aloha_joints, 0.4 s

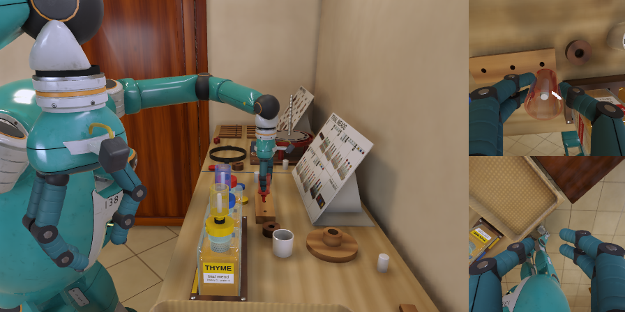R joints 73 121 -38 116 122 -100 155, 303 -430 337, 0 -1 -100, -64 -77 0, 32, tips 0 -25 145, 12 24 146, -12 24 146. L joints 94 59 -75 92 -87 84 -46, 522 189 127, 0 -1 -100, -16 -99 1, 28, tips 0 22 144, 12 -23 146, -12 -24 146. Torso joints 460. Base. Camera 461 -728 544, -3 94 -34, 100 3 0
[1.638, 1.022, -1.317, 1.604, -1.514, 1.473, -0.799, 0.22, 0.000, 0.022, 0.144, 0.012, -0.023, 0.146, -0.012, -0.024, 0.146, 1.273, 2.118, -0.661, 2.024, 2.129, -1.742, 2.710, 0.25, 0.000, -0.025, 0.145, 0.012, 0.024, 0.146, -0.012, 0.024, 0.146, 0.460, 0.000, 0.000, 0.000]

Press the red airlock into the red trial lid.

[1.794, 1.040, -1.264, 1.733, -1.389, 1.608, -0.640, 0.10, 0.000, -0.006, 0.130, 0.012, 0.002, 0.136, -0.012, 0.002, 0.136, 1.273, 2.119, -0.662, 2.024, 2.130, -1.742, 2.709, 0.25, 0.000, -0.024, 0.145, 0.012, 0.024, 0.146, -0.012, 0.024, 0.147, 0.460, 0.000, 0.000, 0.000]
